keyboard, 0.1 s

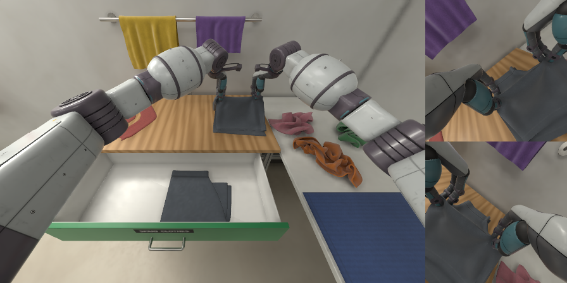R 231 362 754, 0 100 3, -15 -3 99, 0, tips 24 54 151, 31 72 154, 6 71 154. L 41 364 752, 0 100 1, -14 1 -99, 0, tips 24 -50 152, 32 -71 154, 5 -70 154. Base. Head 0 42. Camera 674, 0 67 74, 100 0 0

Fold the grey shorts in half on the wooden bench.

R> r7 L> a1 r7
